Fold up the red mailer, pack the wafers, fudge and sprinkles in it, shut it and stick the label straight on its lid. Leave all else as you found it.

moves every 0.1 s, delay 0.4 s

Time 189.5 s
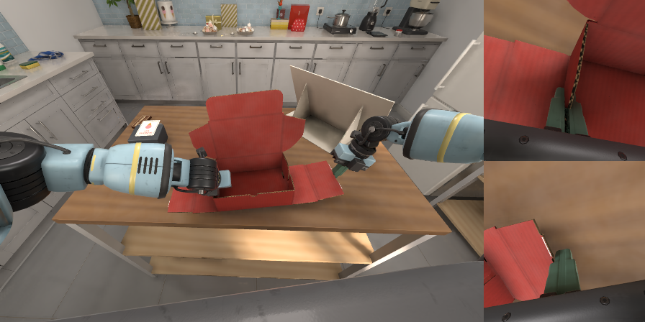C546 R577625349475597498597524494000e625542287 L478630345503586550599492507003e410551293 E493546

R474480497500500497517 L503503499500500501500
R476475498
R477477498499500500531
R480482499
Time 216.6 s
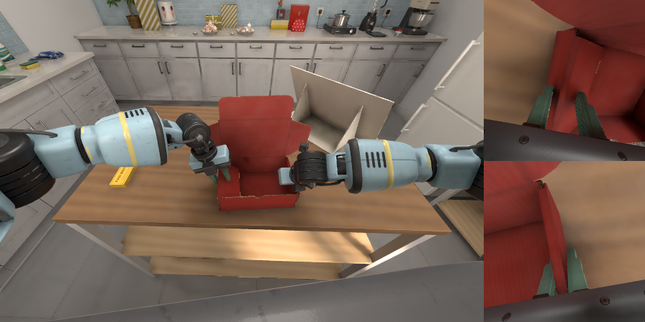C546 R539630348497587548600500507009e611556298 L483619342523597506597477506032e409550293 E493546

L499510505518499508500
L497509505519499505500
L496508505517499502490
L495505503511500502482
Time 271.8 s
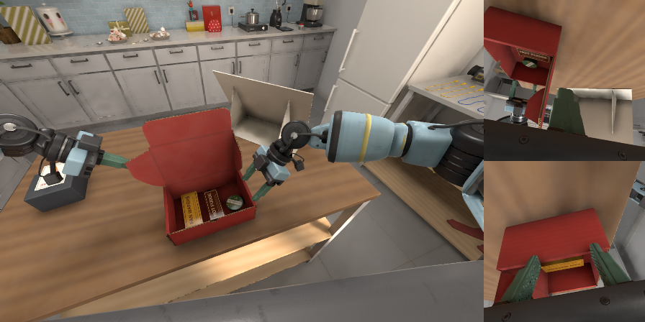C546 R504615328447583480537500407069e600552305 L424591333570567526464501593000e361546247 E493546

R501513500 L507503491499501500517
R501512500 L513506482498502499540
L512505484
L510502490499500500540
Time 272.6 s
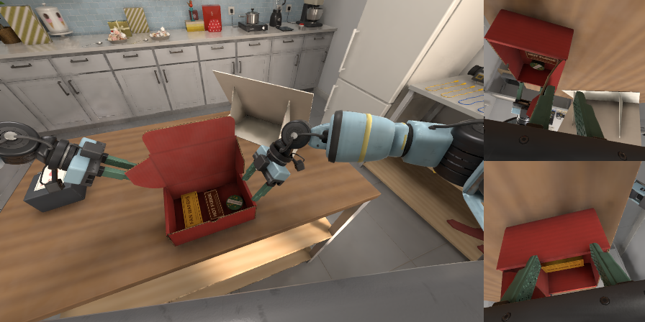C546 R504615328448583480537500407069e600552305 L428593327570567524465503594035e360546244 E493546

L521500505
L524500509499500500490
L525500512500500500500e510495521
L524501514500500500473
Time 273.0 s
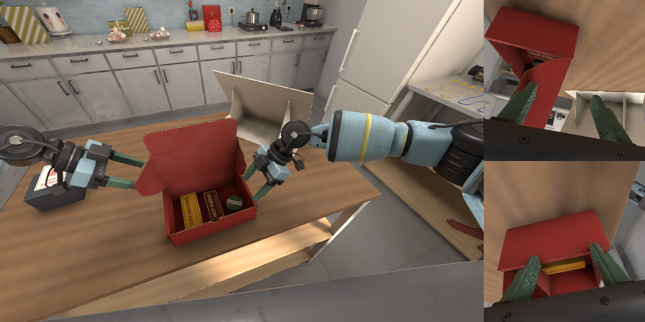C546 R505615328448583479537500407070e600552305 L433593326570567524465503594075e360546244 E493546

L521501514
L517502513500500500473
L512501512
L508500510500499500476
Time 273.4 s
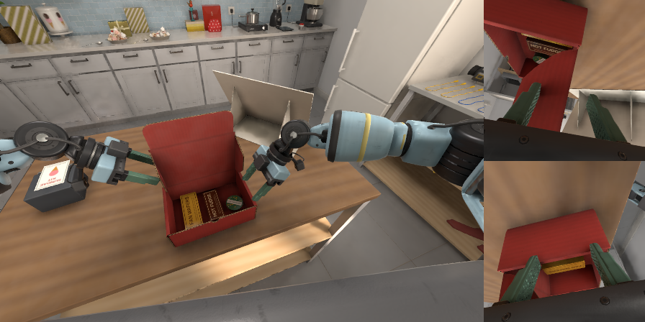C546 R505615328448583479537500407070e600552305 L443593329570567523466503594058e363545251 E493546

L504500507
L501500504500500500495
L501501503
L501501504
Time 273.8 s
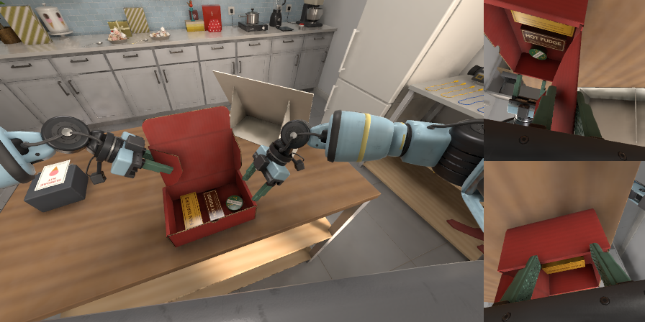C546 R504615328448583479537500407070e600552305 L449593334570567523466504594017e367545258 E493546

L502501503
L502501503
hold
L501502503501499499500
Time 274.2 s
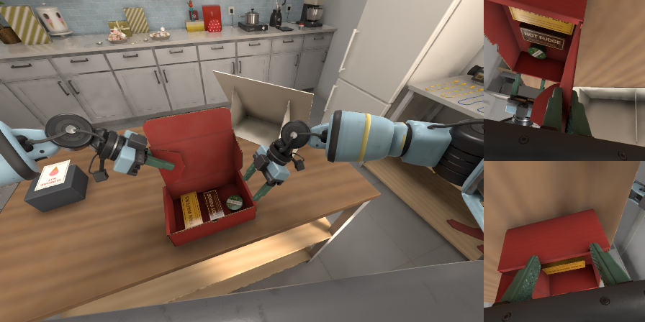C546 R505615328448583479536499407070e600552305 L450593335570567523466504594008e368545260 E493546

L500502502
L500501502501499499520
L499500500
L497499498500499500534
L494499497
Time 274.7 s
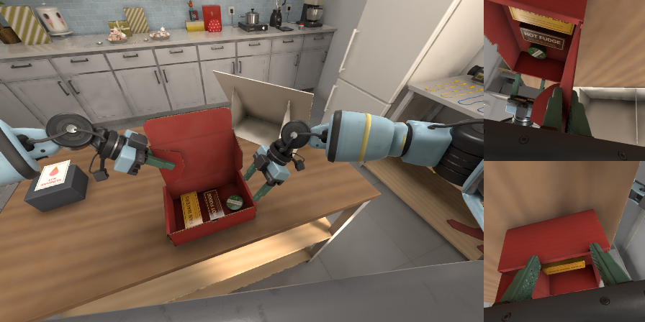C546 R505615328448583479536499407070e600552305 L450593335570567522466504594008e368545260 E493546

L493498496500499500520
L491495495
L487491494500500500517
L477482490
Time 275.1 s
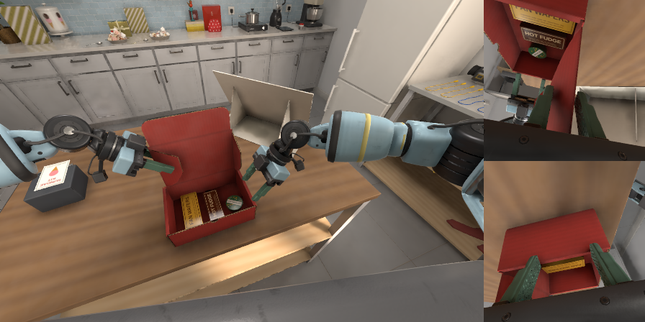C546 R504615328448583479536499407070e600552305 L449593334571567523466504594038e368545259 E493546

L470475487
L478482491
hold
hold
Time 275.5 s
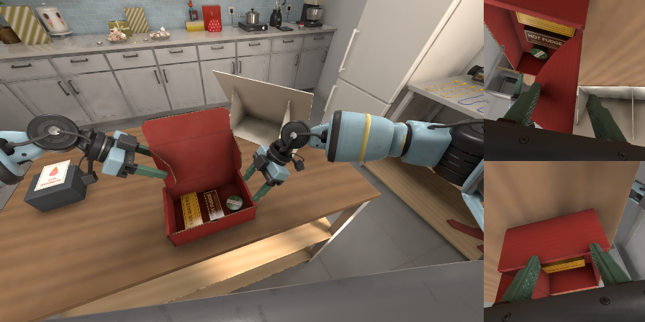C546 R504615328448583479536500407070e600552305 L445590332570567524465503594072e365544255 E493546

hold
L500501501
hold
hold
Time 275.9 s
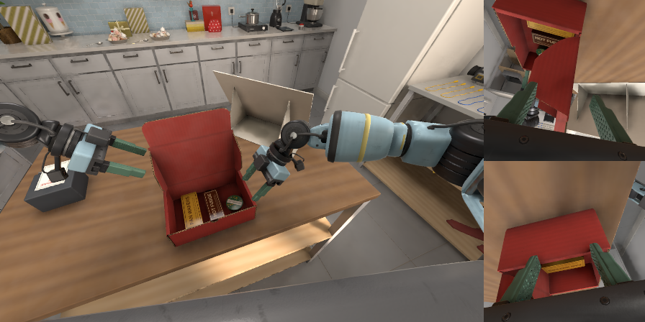C546 R504615328448583479536500407070e600552305 L437583328570567524465503594074e362543247 E493546

L500501500
hold
hold
hold
L492481501499500506493e501487501
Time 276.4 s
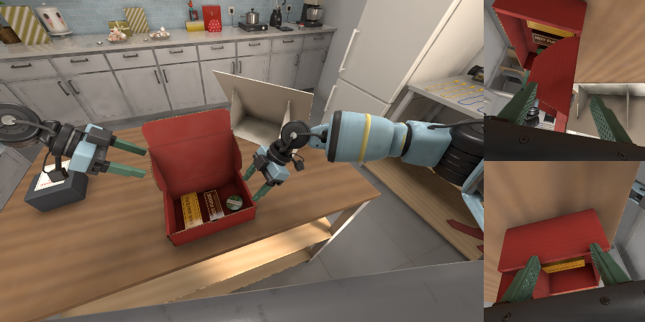C546 R504615328448583479536500407070e600552305 L437583328570567524465503594074e362543247 E493546

L486460501497500512485e503475503
L489450503496499515500e508470510
L498453507496499515492e514467518
L515460513496500511500
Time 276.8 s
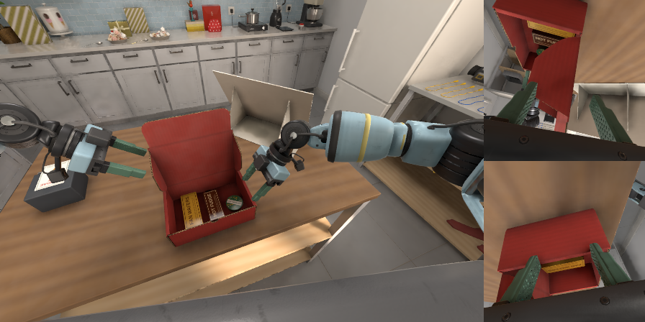C546 R504615328448583479536500407070e600552305 L437582327570568523465504594074e361543247 E493546

L531470517496501507492
L539482520496500505500
L538496519496500504500
L524518511
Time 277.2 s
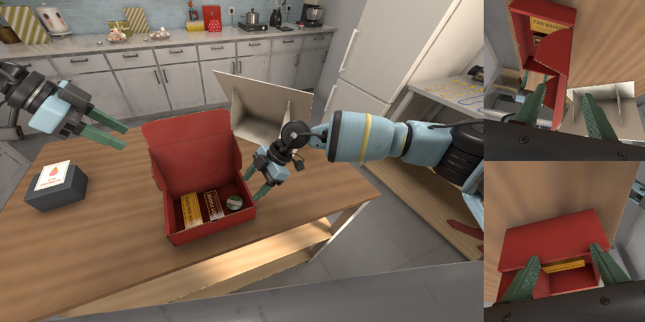C546 R504615328448583479536500407070e600552305 L434561329554582520464501593051e365530251 E493546

L509535503500500501487e501509505
L501532499505500502500
L500519499509500503487
L501513498511500504500
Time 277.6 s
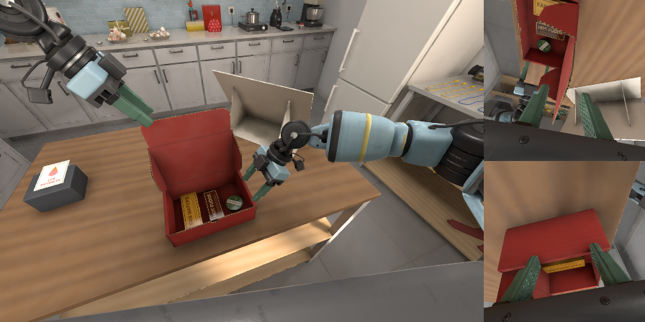C546 R504615328448583479536500407070e600552305 L449555336548586515465504593043e377521266 E493546

L500509499513500504495
L500506500514500505500
L499505501516500506500
L499505503517500506497
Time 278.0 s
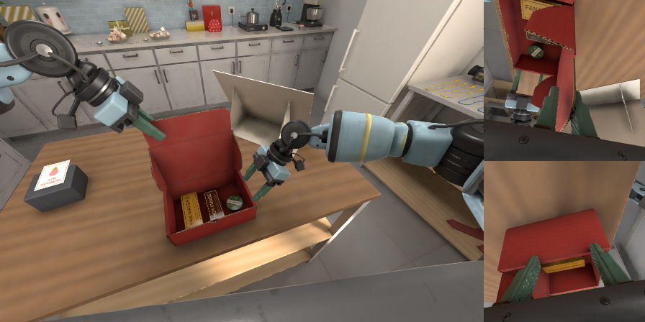C546 R504615328448583479536500407070e600552305 L451567336545587522464494593017e376524266 E493546

L498506504517500506496
L498507506517500507500e498499496
L497508509518499507500e499501498
L496510512518499507500e497506499
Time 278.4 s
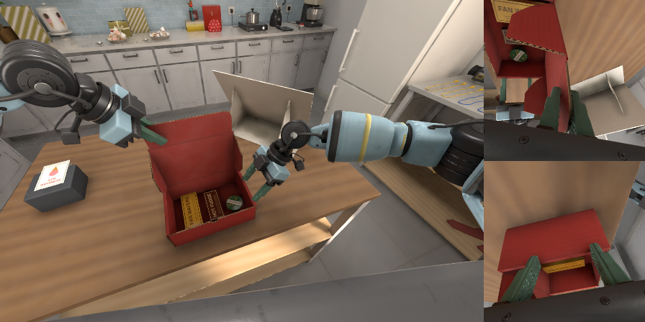C546 R504615328448583479536500407070e600552305 L451569335539583539466473590013e373524262 E493546

L494511514518500507500
L493513516518500507500
L492515519518499507500
L492516522518499507500
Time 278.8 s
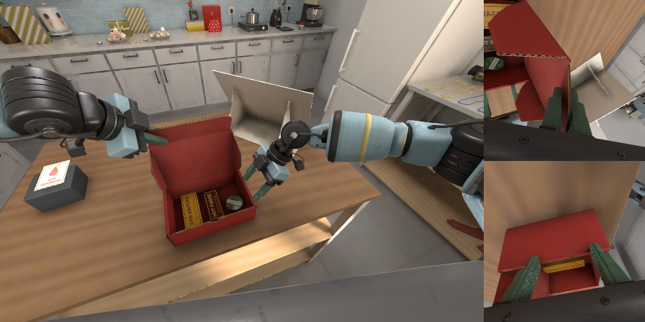C546 R504615328448583479536500407070e600552305 L450571337530572563470445578009e371524259 E493546

L492516521517499507500
L494512514511499504500
L498505504503500501508
L505495484495500499500e499489496
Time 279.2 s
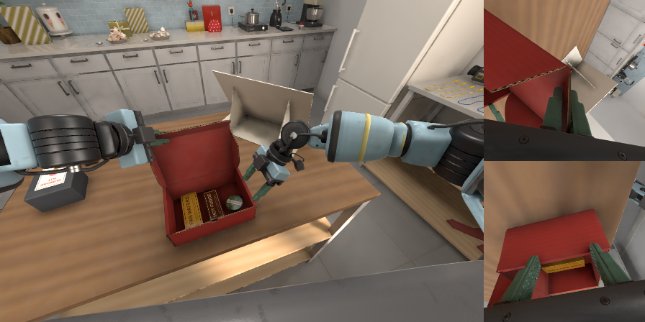C546 R504615328448583479537500407069e600552305 L447575344523556580477423560008e370530260 E493546

L511483467489499497508e498477492
L514477461485499495500e498473490
L514475463483499494521e501473491
L512468468482499494500e502470490
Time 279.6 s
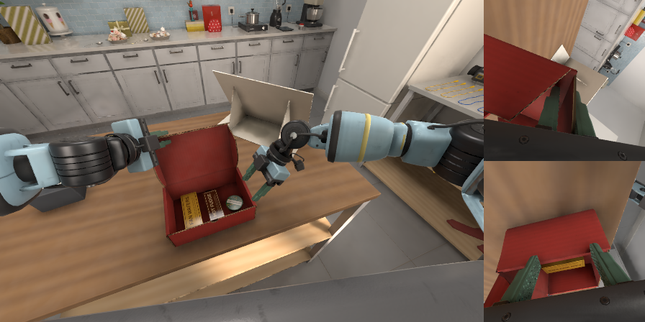C546 R504615328448583479537500407069e600552305 L447577346522547586481416551017e370537261 E493546

L510464474483500494500e502472490
Re497501501 L506477484489500496500e502483493
L502492495
L500502501498500500500
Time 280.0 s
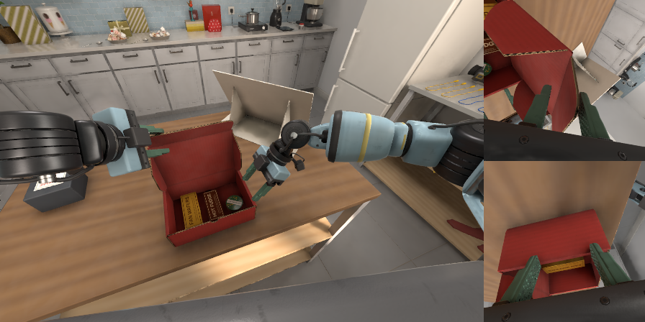C546 R504615328448583479537500407069e600552305 L453566330525562574474431567043e369526257 E493546

hold
hold
L514495517496500498508
L528489534492500497516
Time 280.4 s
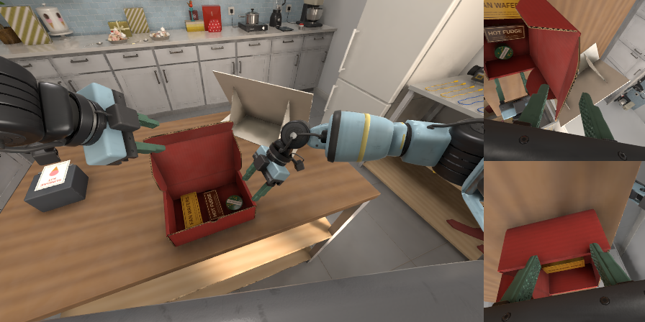C546 R504615328448583479537500407069e600552305 L455559324528570566471441575044e370519254 E493546

L535488540490500497500
L534489539490500497506
L529496537491500496500
L524505533491500496500e531502527
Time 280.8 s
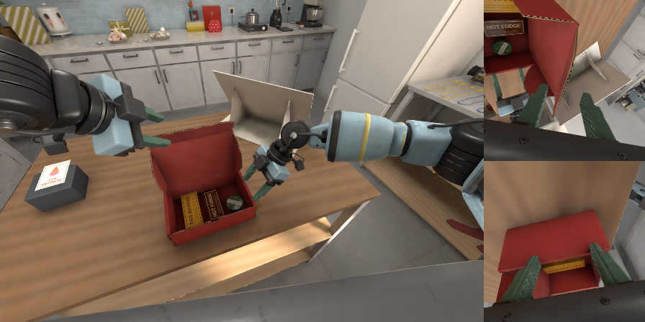C546 R505615329448583480537500407069e600552305 L459557329530572563470445578053e373518258 E493546

L514519522492500497500e519507518
L505528508494500497500
L502524493
L505516482
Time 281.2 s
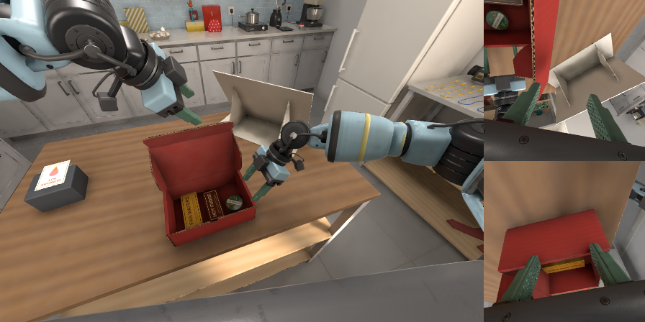C546 R504615328448583479537500407069e600552305 L472553343533578553468457584066e388514274 E493546

L507512478
L508514478
L508516479
L508516480
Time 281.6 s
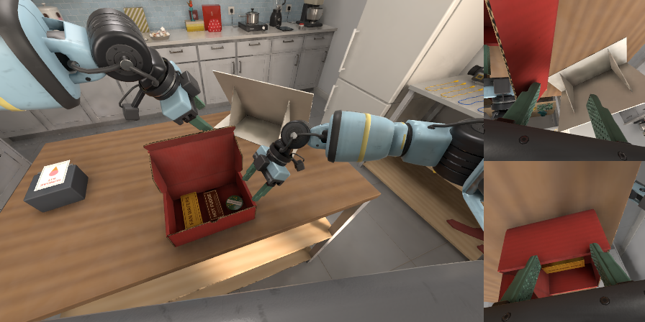C546 R505615328448583479537500407069e600552305 L476562346536581545466466588066e393518279 E493546

L507518481e499501500
L507520482e501500501
L506522484
L505523486
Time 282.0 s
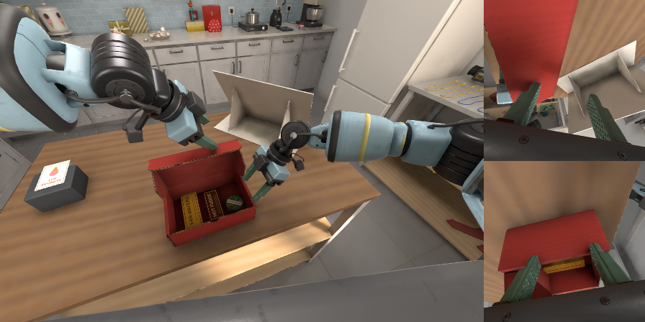C546 R504615328448583479537500407069e600552305 L480567337536581546466466588066e391518278 E493546

L504525489501500501500
L503527491502500502500
L502528494504500502500
L502529495505500503500e505511508
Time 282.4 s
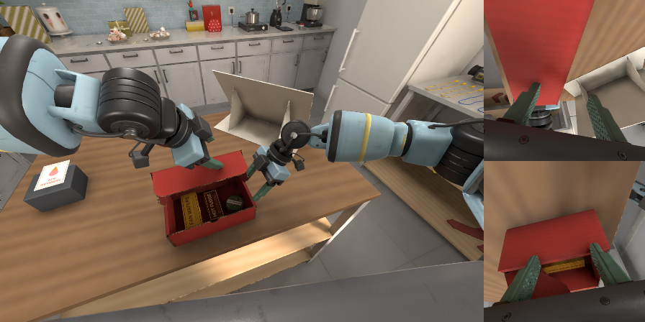C546 R504615328448583479537500407070e600552305 L483575328537581546466466588066e391518278 E493546

L501529497505500503500
L500528498506500503500
L500529498507500503500
L500528498506499504500
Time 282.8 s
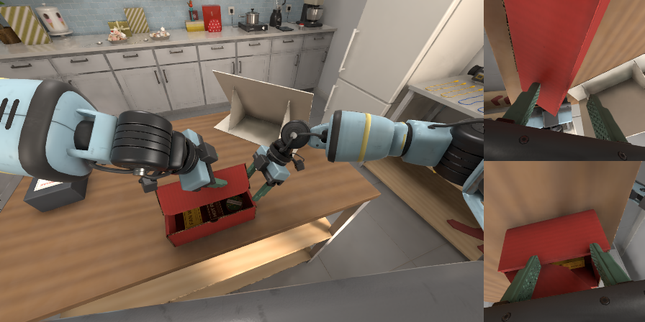C546 R504615328448583479537500407070e600552305 L485586323536580549467462586066e392523280 E493546

L501527498505499503500e509518509
L502525496e508517507
L504518490495500498500e503511503
L506511484487500496500e499504500
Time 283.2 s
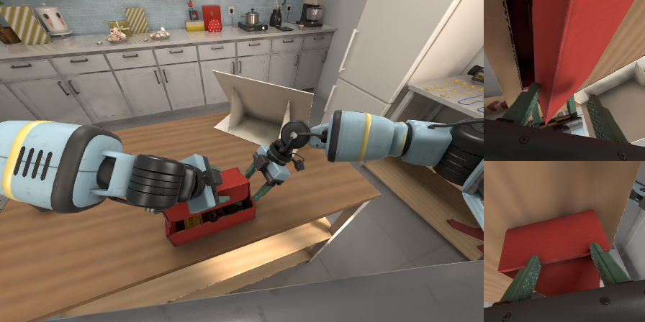C546 R504615328448583479537500407069e600552305 L486597320533577555468454583066e394531284 E493546

L507510481484500495500e498502499
L507512480485500494500e498505499
L505516485490500496500
L503519490495500498500
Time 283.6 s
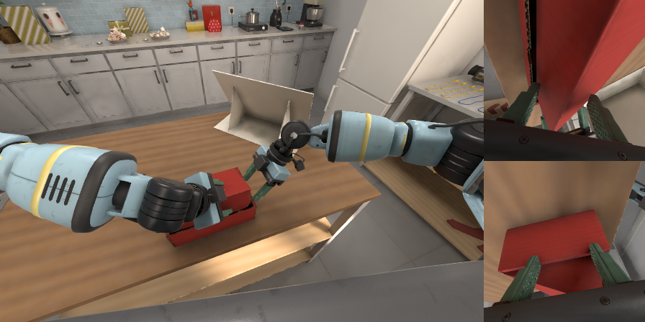C546 R504615328448583479537500407069e600552305 L488606316534578552468457584067e397537286 E493546

L503518494
L502516497
L501510499
hold
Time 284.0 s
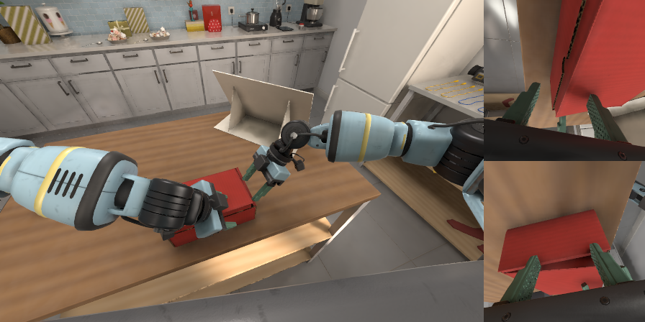C546 R505615328448583479537500407069e600552305 L490612309539584538465475590066e396540286 E493546

hold
R502488500 L498485498e498483498
R505466503501501499500 L493463497e492466493
R505451515505506500500 L482453504502504500500e477462481
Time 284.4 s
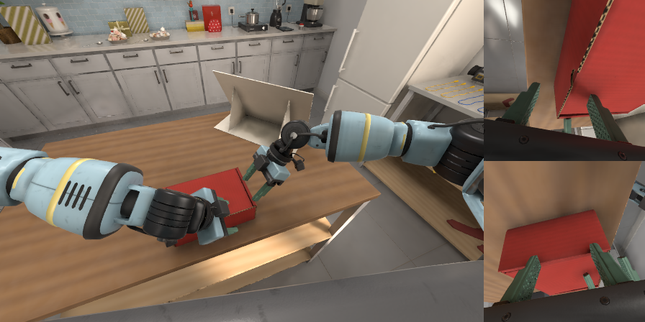C546 R505615328448583479537500407069e600552305 L491615308539583539465474590067e396545287 E493546

R505456525508512499500 L470462508504508500500e464471470
R504459535511516499500 L462470514506511499500e457478461
R504464542512519500500 L459479518508513498497e459488458
R505465545513521500500 L465485518510516498500
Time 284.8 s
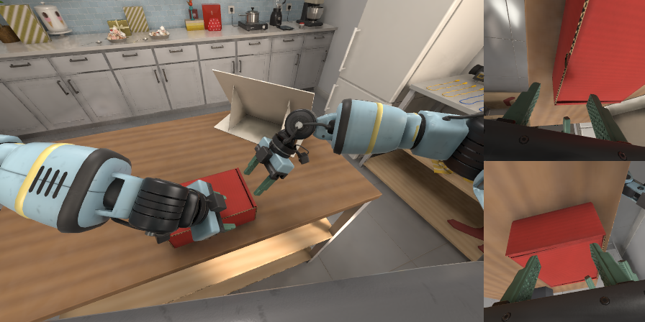C546 R506605329448584481535501406070e602548303 L489604306540584538466475591066e395537284 E493546

R506467543512521500500 L474490513512518499497
R506465543513521500500 L485493509514520499500
R506465543513521500500 L493497505514522499495
R506468542512520499500 L496499503513521498500
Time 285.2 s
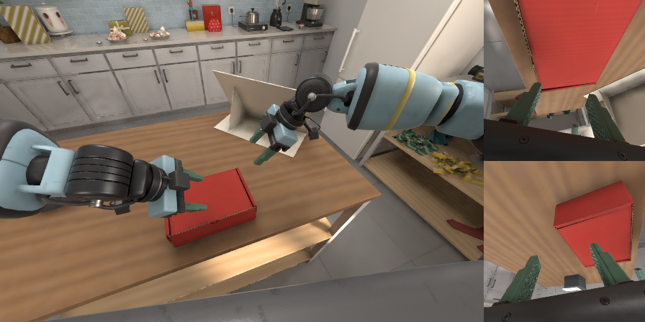C546 R508590343447585505514515402070e604537302 L475593312546579539479467592063e378528269 E493546

R506471540511518499500 L497499503513520498495
R507475542511517500500 L497498503513520499500e491520492
R508480545510516500500 L497498502514520499500e491531492
R508485547507511500497 L497499502514521498496e492536492
